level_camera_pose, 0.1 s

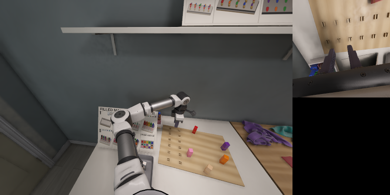R 213 555 469, 0 100 0, -14 0 -99, 30. Base. Camera 712, 0 57 82, 100 0 0
R553639367500600500486500401030 B500500500

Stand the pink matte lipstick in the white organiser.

R559639355500600500485500401030
